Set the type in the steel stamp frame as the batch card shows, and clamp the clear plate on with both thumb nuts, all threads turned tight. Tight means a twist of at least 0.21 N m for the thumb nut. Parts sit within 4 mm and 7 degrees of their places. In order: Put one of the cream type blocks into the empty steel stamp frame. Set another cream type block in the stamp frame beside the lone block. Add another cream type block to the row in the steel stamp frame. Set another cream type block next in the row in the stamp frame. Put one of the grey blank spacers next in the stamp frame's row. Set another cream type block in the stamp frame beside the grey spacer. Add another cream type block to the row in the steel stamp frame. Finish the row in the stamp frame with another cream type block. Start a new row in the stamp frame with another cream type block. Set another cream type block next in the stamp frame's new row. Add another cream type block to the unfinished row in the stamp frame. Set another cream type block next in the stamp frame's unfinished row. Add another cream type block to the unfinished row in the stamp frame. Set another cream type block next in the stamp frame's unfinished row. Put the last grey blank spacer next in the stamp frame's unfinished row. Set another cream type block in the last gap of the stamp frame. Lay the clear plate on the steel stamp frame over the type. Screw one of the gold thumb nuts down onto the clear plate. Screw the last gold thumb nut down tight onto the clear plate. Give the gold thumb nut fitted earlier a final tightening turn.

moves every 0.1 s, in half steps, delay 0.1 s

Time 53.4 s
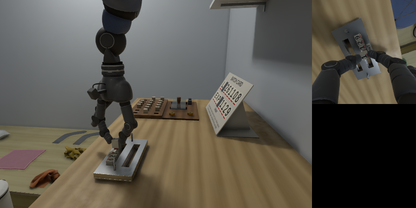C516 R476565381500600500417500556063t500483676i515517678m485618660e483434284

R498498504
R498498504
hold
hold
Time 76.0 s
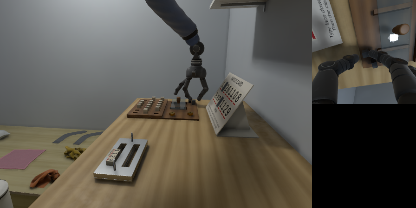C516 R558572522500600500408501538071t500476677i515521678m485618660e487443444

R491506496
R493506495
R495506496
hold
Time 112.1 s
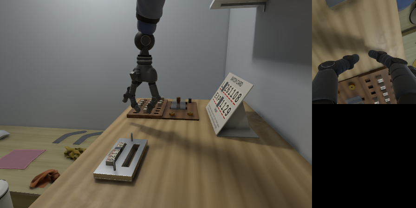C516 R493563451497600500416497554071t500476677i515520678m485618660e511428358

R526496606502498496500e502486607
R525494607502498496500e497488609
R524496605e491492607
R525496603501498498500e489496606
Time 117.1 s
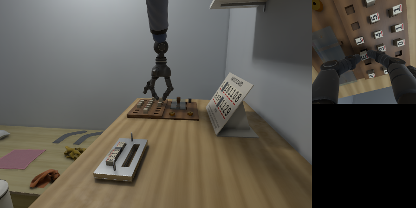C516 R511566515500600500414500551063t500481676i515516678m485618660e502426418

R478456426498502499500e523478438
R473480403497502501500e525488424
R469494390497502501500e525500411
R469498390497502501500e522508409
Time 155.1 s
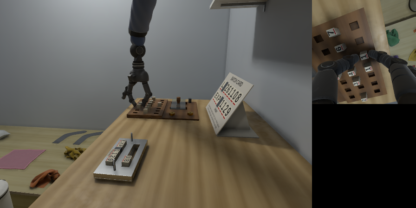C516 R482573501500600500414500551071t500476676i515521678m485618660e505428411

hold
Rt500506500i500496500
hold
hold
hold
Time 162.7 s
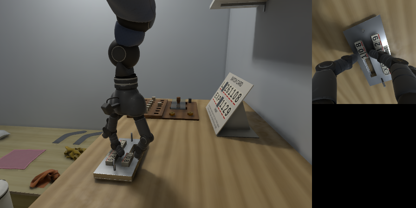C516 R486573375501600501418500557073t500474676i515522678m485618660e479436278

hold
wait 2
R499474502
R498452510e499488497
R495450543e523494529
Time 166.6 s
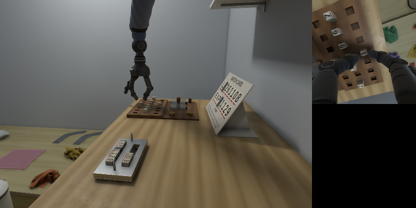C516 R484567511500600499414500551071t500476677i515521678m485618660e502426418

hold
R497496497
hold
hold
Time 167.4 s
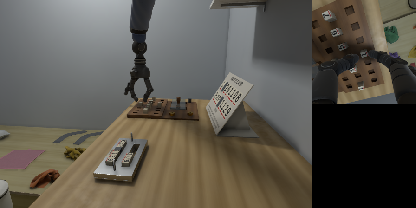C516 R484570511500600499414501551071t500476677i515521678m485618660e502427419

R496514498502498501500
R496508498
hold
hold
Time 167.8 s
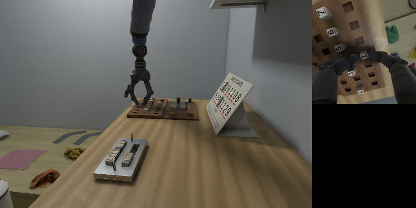C516 R484573511500600500414500551071t500476677i515521678m485618660e502429419

hold
Rt500506500i500496500
hold
hold
hold
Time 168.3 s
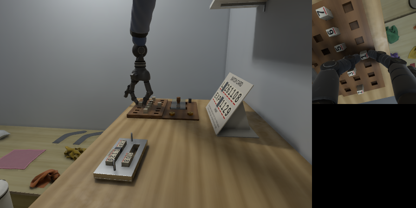C516 R484573511500600500414500550065t500480677i515518678m485618660e502429419

Rt500503499i500497500
Rt500504499i500495500
Rt500505499i500494500
Rt500506499i500493499
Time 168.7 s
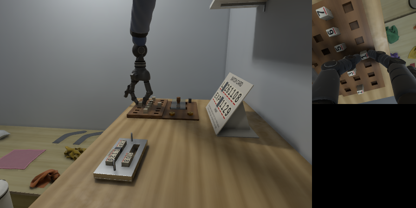C516 R484573511500600500414500550064t500482677i515518679m485618660e502429419

Rt500506498i500492498
Ri500492496
hold
hold
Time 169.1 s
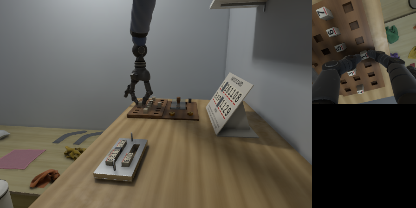C516 R484573511500600500414500551063t500483677i515517679m485618660e502429419

R498480499
R498460495
R498442480
R498438458e518474456
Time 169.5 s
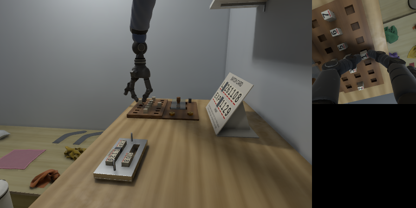C516 R484566509500600500414500550063t500483677i515518678m485618660e503426415

R500454426500502500500
R501478401
R502496389498502499500
R502496389
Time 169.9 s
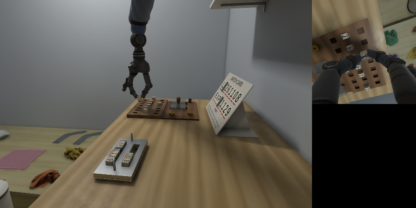C516 R484560491500600501414500551063t500483677i515518678m485618660e508424397

R501498390499502502500e518506402
R501498390e514504396
R499496390e510506396
R500498388498502499500
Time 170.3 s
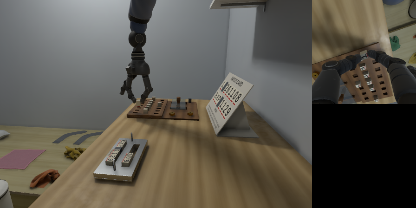C516 R485560468500600501415500552063t500483677i515518678m485618660e511425374

R499496390
R500498388
R502498389499502502500
R501498390
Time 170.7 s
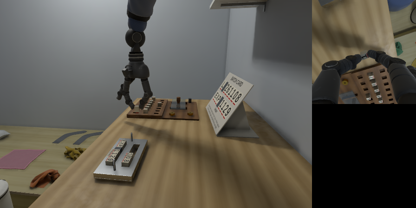C516 R485560444500600501415500553063t500483677i515518678m485618660e510428349

R500498388498502499500
R501496390498502499500e472516383
R501496390e465516378
R501498390500502500500e458514379
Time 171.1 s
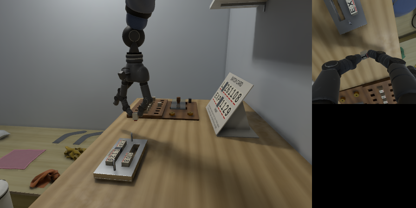C516 R486560421500600500416500554063t500483677i515518678m485618660e504431323

R500498388e453506377
R499498390e446510383
R499496390500502500500e440502387
R501498392e436500392
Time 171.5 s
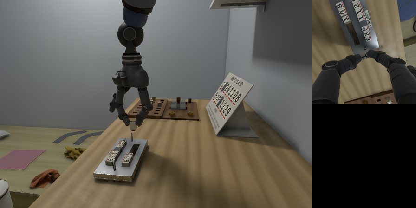C516 R486560398500600501417500555063t500483677i515518678m485618660e493433298

R501502401e439498406
R501508418498502499500e449500423
R501520449
R500526478
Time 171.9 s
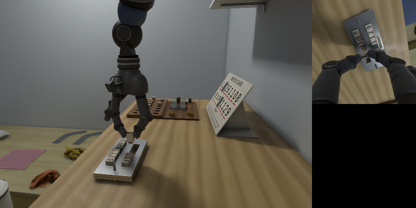C516 R487563381500600500417500556063t500483677i515518678m485618660e482432282

R500518496
hold
hold
hold
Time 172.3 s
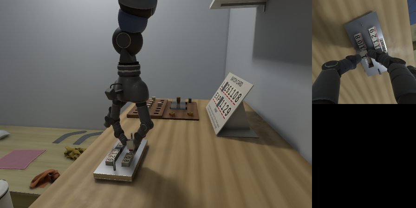C516 R487565380500600500417500556063t500483677i515518678m485618660e482432282

R497498501
hold
R498500504
hold
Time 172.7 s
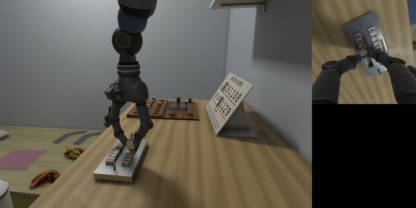C516 R487566380500600500417500556063t500483677i515518678m485618660e482432283

R497498503
hold
hold
hold
R500500500499500502500
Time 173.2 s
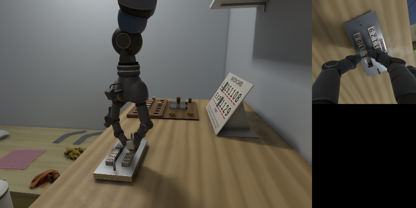C516 R487566380500600500417500556063t500483677i515518678m485618660e483432283

R500504500500500504500
R499508502500502504500
R499510502
R497510501
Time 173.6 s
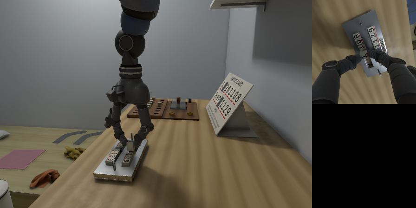C516 R487568380498600500418498557063t500483677i515518678m485618660e483433284

R498508499e500508500
R497508501e501508503
R497508501e503504503
R498508499e503504508
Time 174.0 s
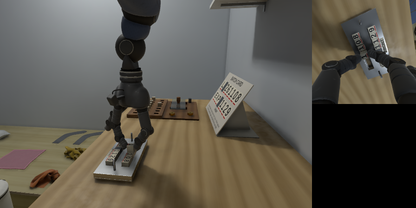C516 R487570380498600500418498557063t500483677i515518678m485618660e484433285

R500508500e501508503
R500508500e502506505
R498508499
R497506497
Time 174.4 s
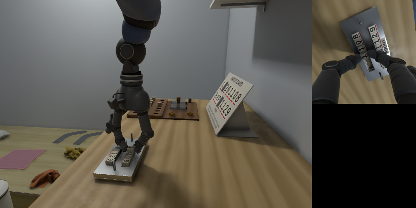C516 R487572380498600500418498557063t500483677i515518678m485618660e484434285

R495504496
R495502496
hold
R498498499
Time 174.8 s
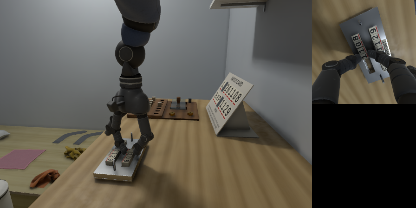C516 R487573379498600500418498557063t500483677i515517678m485618660e484434285

hold
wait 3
R498496499
hold
R498496499
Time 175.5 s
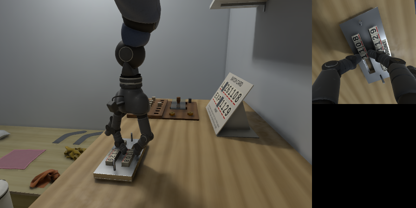C516 R487573379498600500418498557063t500483677i515518678m485618660e484434285

hold
hold
Rt500493500i500502500
Rt500490500i500504500
Rt500491499i500506500
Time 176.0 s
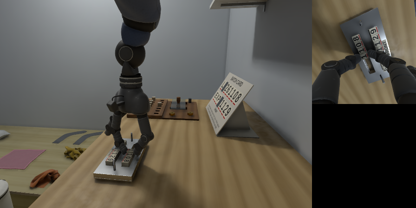C516 R487573379498600500418498557068t500478677i515519678m485618660e484434285

Rt500493499i500504500
Rt500499500i500501500
Rt500502501i500498500
Rt500504501
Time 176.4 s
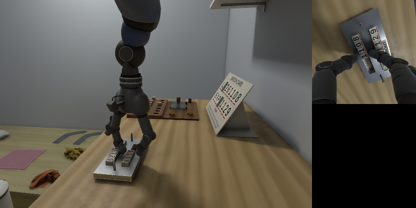C516 R487573379498600500418498557075t500473676i515522678m485618660e484434285

Rt500503500
hold
hold
R499474502
R499452508e494496493
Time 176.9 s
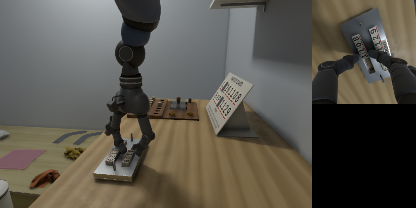C516 R487571379498600500418498557071t500476676i515520678m485618660e483433284

R499448540e515498521
R501458576500498500500e541504560
R505476599e559502593
R507492606498498499500e563502605
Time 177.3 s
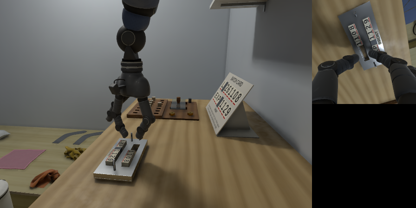C516 R487563392498600500417498556071t500476676i515520678m485618660e490433294

R504498607e560500608
R502498607501498498500e554494612
R501496604e547492608
R503496605501498498500e543488612
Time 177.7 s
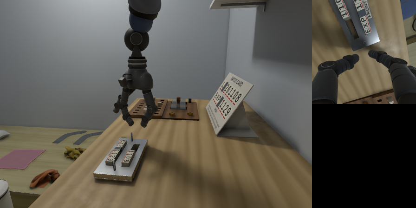C516 R489563415498600500417499555071t500476676i515520678m485618660e502432318

R504496603501498498500e537486612
R504496603e530488612
R504496603500498500500
R504496603503496499500
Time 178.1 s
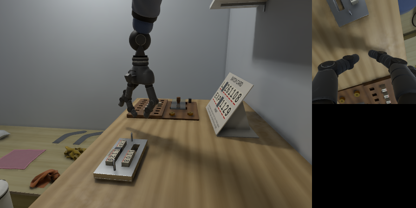C516 R490563437499600499416499554071t500476676i515520678m485618660e509430342

R504496603
R504496603501498498500
R504496603e507484615
R504498603501498498500e501482610
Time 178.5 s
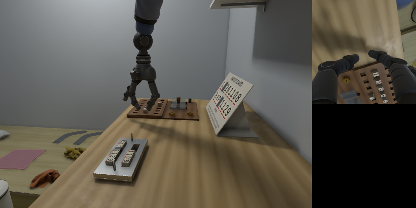C516 R492563460499600499415500553071t500476676i515520678m485618660e511427366

R504496603e496486606
R502496600503498499500e494494601
R502498591e489494591
R501502576501498498500
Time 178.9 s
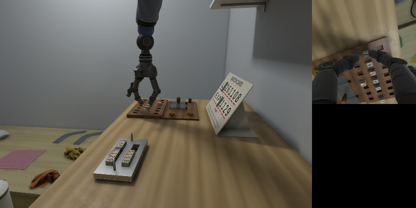C516 R493564481499600500414500552071t500476676i515520678m485618660e510424387

R500510552
R501516530
R500512511
hold
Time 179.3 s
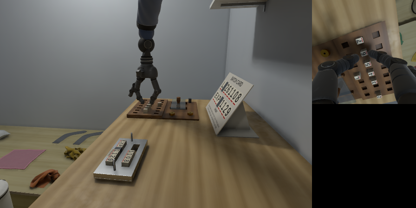C516 R493567489500600499414500551071t500476676i515520678m485618660e508425397

hold
hold
hold
hold
hold
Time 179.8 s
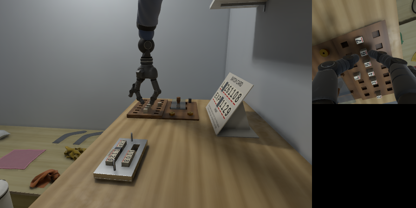C516 R493567489500600500414500551071t500476676i515520678m485618660e508425397

R497496497
hold
hold
hold
R498506499
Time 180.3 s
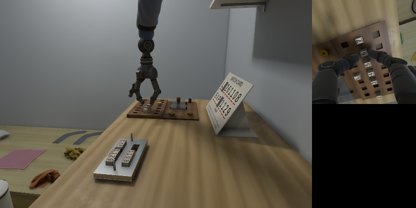C516 R493567489500600500414500551071t500476676i515520678m485618660e509425396

R499516497
R499522497
R499518497
R498512499e498520504
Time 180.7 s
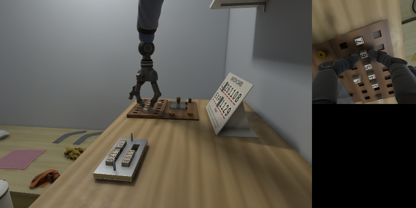C516 R494571489500600500414500551071t500476676i515520678m485618660e508426398

R498506499e500520496
Re500518500
hold
R496498498
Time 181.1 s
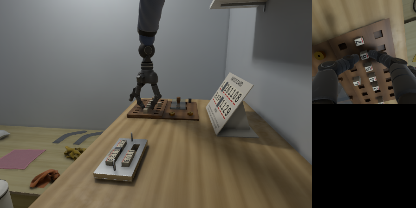C516 R494573489500600500414500551071t500476676i515520678m485618660e508429397

hold
Rt500506500i500496500
hold
hold
hold
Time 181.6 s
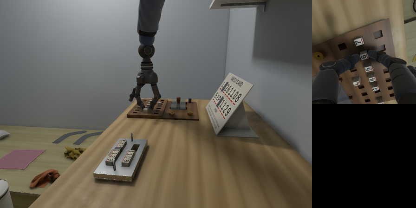C516 R494573489500600500414500551065t500480677i515518679m485618660e508429397

Rt500503500i500497499
Rt500504500i500496498
Rt500505500i500494498
Rt500505499i500493497
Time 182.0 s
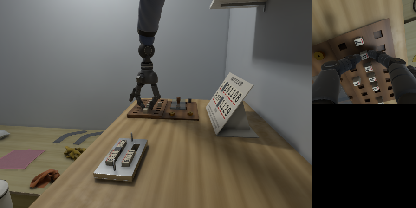C516 R494573489500600500414500551063t500482678i515518678m485618660e508429397

Rt500505498i500492497
Rt500504497i500491496
hold
hold
hold
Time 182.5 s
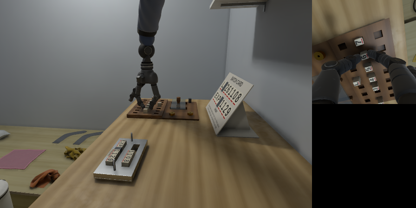C516 R494573489500600500414500551063t500482676i515517678m485618660e508429397

R498478499
R498460495
R497442481
R497438460
